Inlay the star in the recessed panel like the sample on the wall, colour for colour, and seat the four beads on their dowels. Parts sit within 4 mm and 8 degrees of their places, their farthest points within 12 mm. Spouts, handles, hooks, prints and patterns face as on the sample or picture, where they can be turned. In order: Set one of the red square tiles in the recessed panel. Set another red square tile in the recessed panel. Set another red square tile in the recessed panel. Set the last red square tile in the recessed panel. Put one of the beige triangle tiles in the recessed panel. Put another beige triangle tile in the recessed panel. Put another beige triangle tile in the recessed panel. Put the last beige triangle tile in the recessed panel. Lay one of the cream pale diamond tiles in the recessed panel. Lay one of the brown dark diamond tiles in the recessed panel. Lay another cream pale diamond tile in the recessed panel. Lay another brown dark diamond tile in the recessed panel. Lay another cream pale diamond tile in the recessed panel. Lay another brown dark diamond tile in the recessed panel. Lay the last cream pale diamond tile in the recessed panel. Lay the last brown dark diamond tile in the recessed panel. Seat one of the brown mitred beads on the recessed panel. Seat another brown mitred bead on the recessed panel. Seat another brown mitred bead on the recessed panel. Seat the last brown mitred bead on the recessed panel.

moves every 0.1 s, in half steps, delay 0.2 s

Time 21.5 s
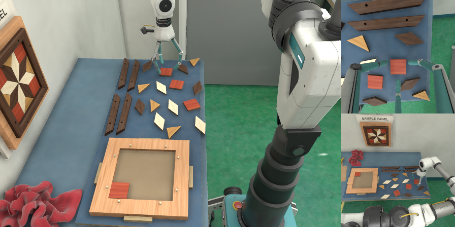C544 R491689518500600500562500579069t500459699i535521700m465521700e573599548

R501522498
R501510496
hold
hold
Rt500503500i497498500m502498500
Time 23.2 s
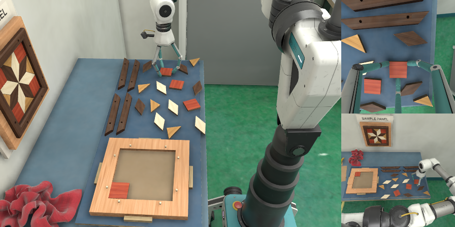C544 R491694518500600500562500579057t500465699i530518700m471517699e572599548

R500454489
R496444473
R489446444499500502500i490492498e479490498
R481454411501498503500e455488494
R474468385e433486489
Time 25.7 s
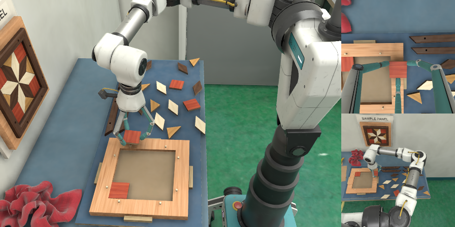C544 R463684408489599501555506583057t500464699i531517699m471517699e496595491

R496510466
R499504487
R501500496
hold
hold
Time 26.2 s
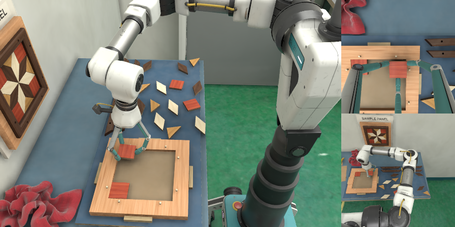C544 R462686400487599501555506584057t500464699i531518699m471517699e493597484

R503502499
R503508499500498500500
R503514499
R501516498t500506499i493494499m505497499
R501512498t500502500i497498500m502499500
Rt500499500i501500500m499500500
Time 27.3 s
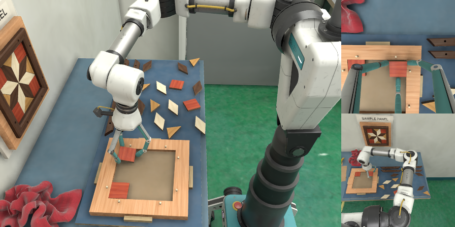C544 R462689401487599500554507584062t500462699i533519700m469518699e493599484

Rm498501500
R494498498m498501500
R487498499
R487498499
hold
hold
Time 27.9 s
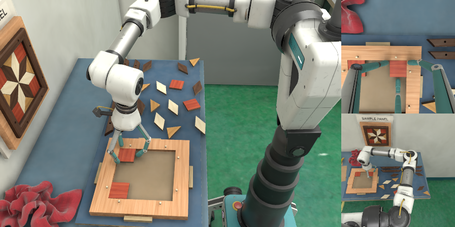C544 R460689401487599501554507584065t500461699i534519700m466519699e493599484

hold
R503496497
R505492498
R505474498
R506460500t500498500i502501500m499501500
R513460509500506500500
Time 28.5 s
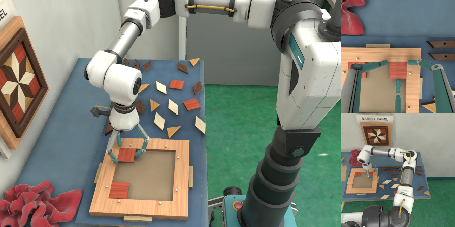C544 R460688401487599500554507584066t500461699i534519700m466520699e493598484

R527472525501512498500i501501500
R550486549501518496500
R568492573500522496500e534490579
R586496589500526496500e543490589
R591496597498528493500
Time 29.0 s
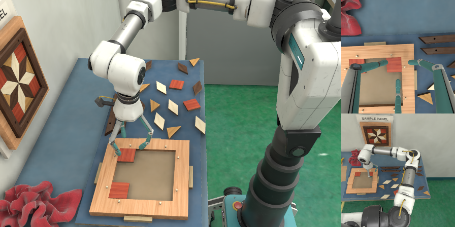C544 R466683407488599501560506580069t500459699i535520700m465520699e496595491

R595496599498528493500
R592498600498528493500
R594498601500528494500
R594498601500528494500
R595498599500528494500
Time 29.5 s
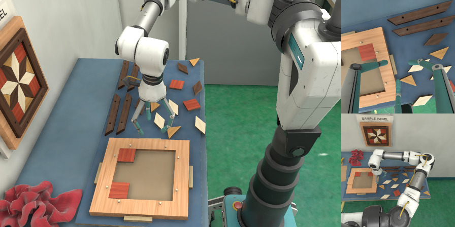C544 R484683428492600502575505566069t500459699i535520700m465520699e508594512

R595498599498528493500e603500600
R595498599498528493500
R593500598498528493500
R593506598498528493500
R588516594498526495500
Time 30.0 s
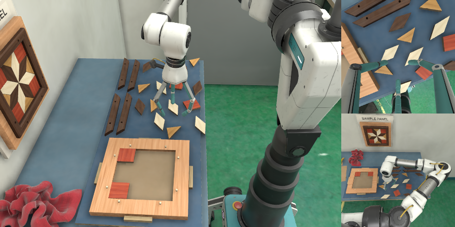C544 R503683448496600501586503550069t500459699i535520700m465520699e528595531

R575528578498524495500
R558536556500520496500
R533530532
R517518513501506498500
hold
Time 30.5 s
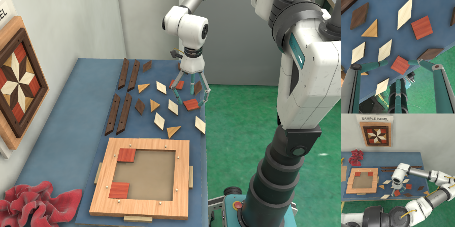C544 R517688463500600500593500536069t500459699i535520700m465520699e551598543

hold
hold
hold
R501512498
R501526498500502500500
R501530498
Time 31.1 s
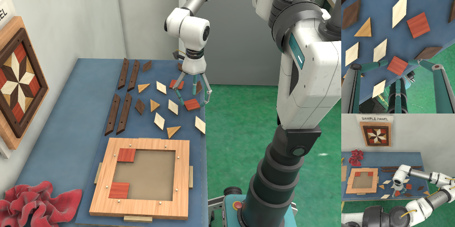C544 R518689464500600500594500535069t500459699i535520700m465520699e552599543

R501522498
hold
hold
hold
Rt500503500i498498500m502499500
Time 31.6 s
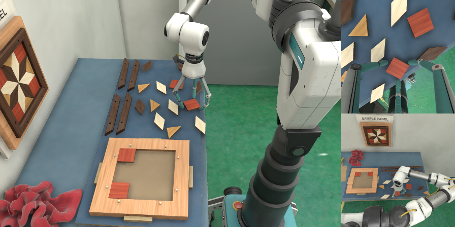C544 R518694464500600500594500535069t500459699i535520700m465520699e551600543

Rt500508500i493496500m507496500
Rt500501500i499499500m501499500
Rt500505499i493496499m506496499
Rt500507498i490495497m510495498
Rt500507499i490495498
Rt500506499i490495498m511495498
hold
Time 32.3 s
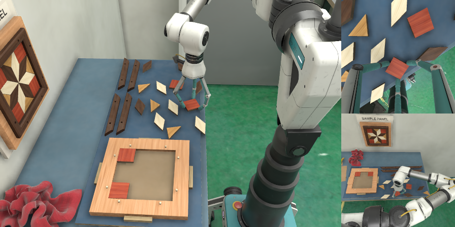C544 R518694464500600500594500535057t500466699i531517699m469517699e551600543

hold
R501482498
R500464494
R495448481501504498500e490480498
R488444459501508496500e455480483
R474452423502514494500e401478456
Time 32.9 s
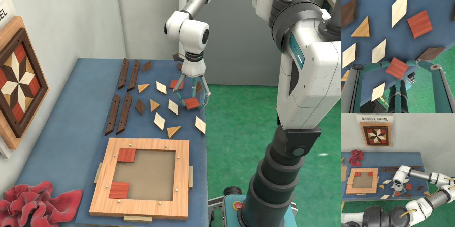C544 R517690463500600500594500534057t500466699i531517699m469517699e551599543

R462462393502520494500e365482429
R452474368502522494500
R449484358503524493500
R448492356501524492500
R451498355501524492500
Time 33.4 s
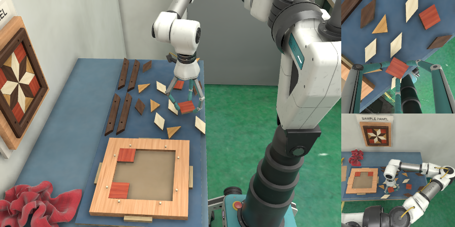C544 R510683444504600501597496522057t500466699i531517699m469517699e524596528

R449500354500524494500e394510375
R448500356500524496500e408506377
R450502357498524495500e423510378
R452508364498524495500e436516383
R460514386498520495500
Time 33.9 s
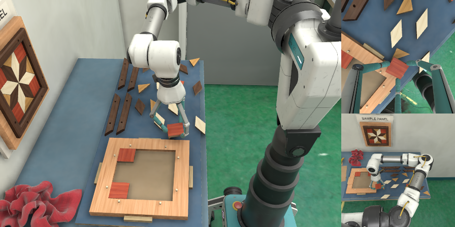C544 R501683418509600501599491507057t500466699i531517699m469517699e504597506

R470518416500518496500i489496498
R485514451
R494508476
hold
hold
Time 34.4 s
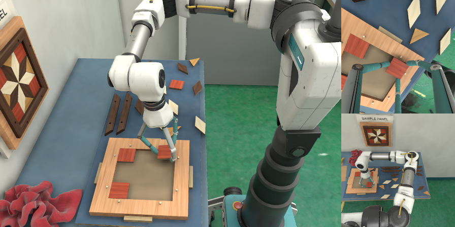C544 R494686399513599500599487495057t500466699i530517699m469517699e494600487

hold
R503502499
R503508499
R503514499
R501516498t500504500i492497499m509497499
R501512498t500501500i497499500m503499500
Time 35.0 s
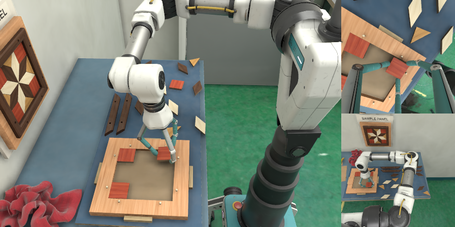C544 R494687399513599499599487494057t500466699i530517699m469517699e494601486

Rt500499500i501500500m499500500
Rt500499500i501500500m499500500
Rt500498500i501501500m499501500
Rt500498500i502501500m498501500
Rt500498500
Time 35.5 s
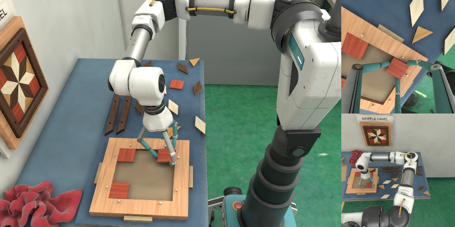C544 R494689399513599499599487494061t500464699i532518699m467518699e494602486

Rt500498500i501501500m499501500
R503498499t500498500i501501500
R510498497m500501500
R516498498
R516498498
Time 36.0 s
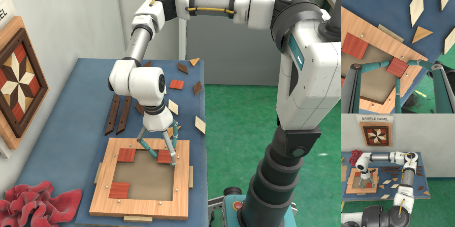C544 R494689399513599499599487494065t500461699i534519699m466519699e494602486

Rt500499501
hold
hold
R501496498
R499492497
R499476497
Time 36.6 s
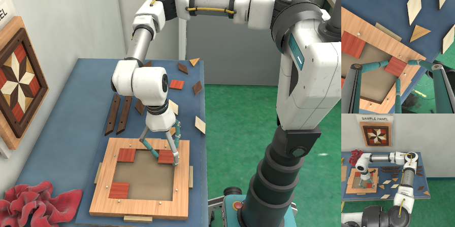C544 R496689399513599499599487494066t500460700i534519699m466519699e494602486

R500460500t500499500i501501500m498501500
R501460513
R505472536499502502500i501501500m499501500
R509486570499504504500
R512492601500506504500
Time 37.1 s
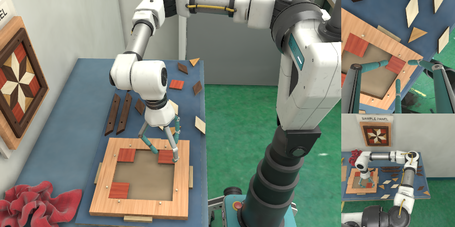C544 R495684400513599499599487494068t500459700i535520699m465520699e494600487

R515494623500508504500
R515496632502508505500e579488625
R514498636502508505500e589488624
R516498637502506505500e600490620
R517498635502506505500e609492617
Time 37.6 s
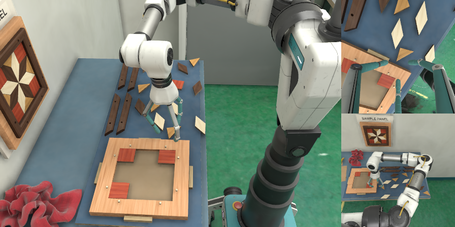C544 R497683424509600498599491489069t500459700i535520699m465520699e508597511

R517498635502506505500e620496612
R517498635503508503500e625494604
R516498637503508503500
R514498636503508503500
R514496636502508505500
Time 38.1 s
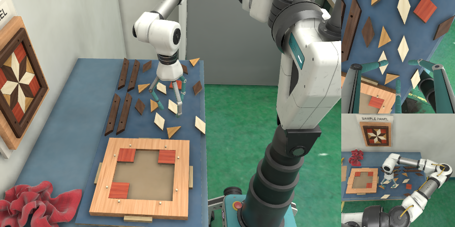C544 R500683452506600499599494484069t500459700i535520699m465520699e531596533

R517498635502508505500
R517500635502506505500
R517508635502506505500
R514516630502506505500
R515528606503506503500
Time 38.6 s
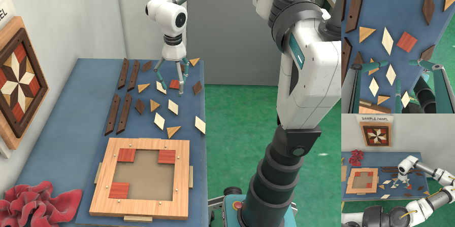C544 R502683480502600499598498480069t500459700i535520699m465520699e559597546

R510536579503506503500
R506530545
R503518520
hold
hold
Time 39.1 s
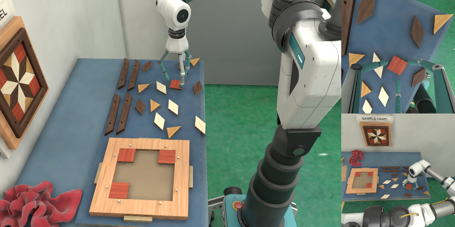C544 R504689495500600500597500476069t500459700i535520699m465520699e572599548

hold
R498504495
R494510493
R494518493
R496520494
R500518496
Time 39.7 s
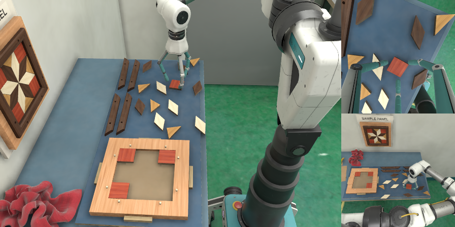C544 R503690495500600500597500476069t500459700i535520699m465520699e572599548

R501514496
hold
hold
hold
Rt500503500i498499500m502499500
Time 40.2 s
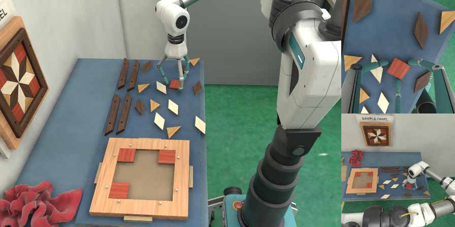C544 R503694495500600500597500476069t500459700i535520699m465520699e570600548

Rt500509500i493496500m507496500
Rt500502500i498499500m502499500
Rt500505499i493496499m507496499
Rt500506498i490495498m510495498
R501498498m510495498
Rt500506499i489495498m511495498
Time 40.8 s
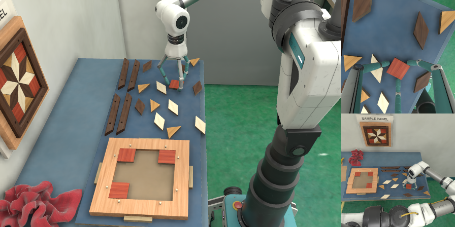C544 R503694495500600500597500476059t500465700i532518699m468518699e570600548

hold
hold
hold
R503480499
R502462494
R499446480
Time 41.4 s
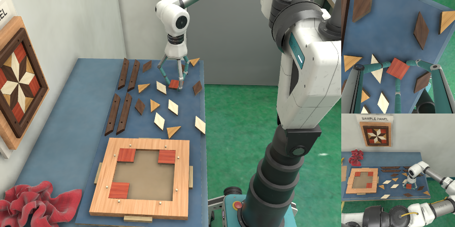C544 R503694495500600500597500476055t500468699i531516699m469517699e570600548

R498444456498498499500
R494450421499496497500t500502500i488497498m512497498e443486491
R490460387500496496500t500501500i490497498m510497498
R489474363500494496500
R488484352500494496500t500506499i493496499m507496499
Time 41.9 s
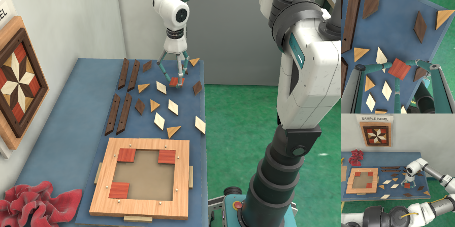C544 R502684485501600499597499478040t500473698i523513698m477513698e563598547

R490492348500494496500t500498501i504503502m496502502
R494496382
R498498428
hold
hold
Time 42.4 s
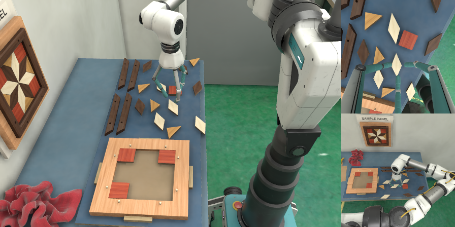C544 R500683460504600500598497481044t500471699i525514699m475514699e538597537

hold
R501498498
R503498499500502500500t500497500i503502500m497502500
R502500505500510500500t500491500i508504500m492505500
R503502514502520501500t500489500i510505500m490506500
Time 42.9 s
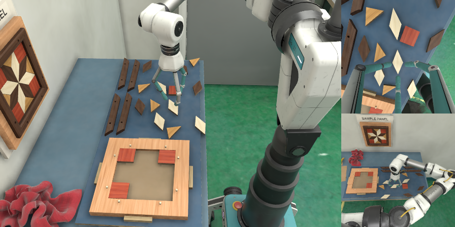C544 R500683459503600499598497481047t500470699i526515699m474515699e538597537

R502506529501532503500
R504508540501542503500
R505510549501548503500
R505510553501550503500
R504512555501552503500
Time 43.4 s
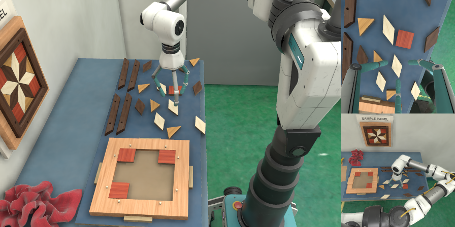C544 R500684464502600499593498463068t500459699i535520699m465520699e542597539

R504512555501552503500
R504512555501552503500
R504512555502550501500
R504512555502550501500
R505512553502550501500
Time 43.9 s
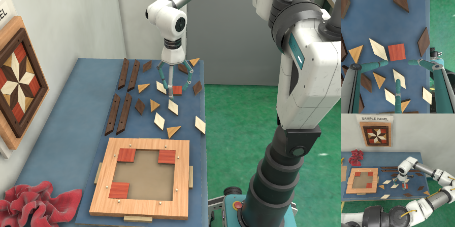C544 R500687477501600499572499430069t500459699i535520699m465520699e555599545

R504508545502544501500
R502506533502538501500
R502502518502524501500
hold
hold
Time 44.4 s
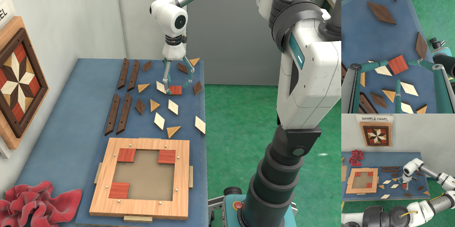C544 R501689485500600500549500413069t500459699i535520699m465520699e562600547

hold
hold
R503512497
R503526497499500502500
R503530497
R501522498
